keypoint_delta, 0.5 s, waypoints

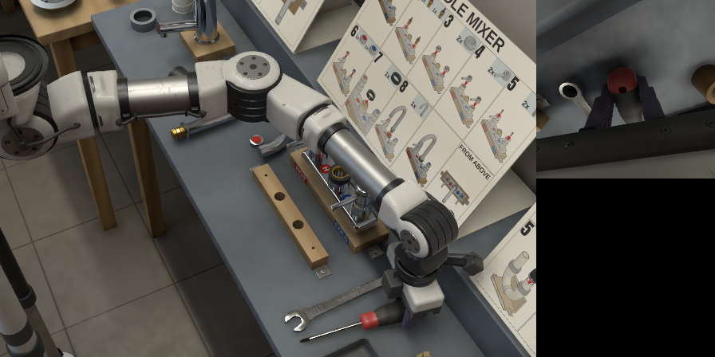R 222 1088 622, -1 100 0, 27 0 -96, 32. Base. Camera 1108, 0 77 64, 100 0 0

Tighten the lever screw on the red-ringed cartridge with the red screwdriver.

R501500500496500510503500490 B500500500
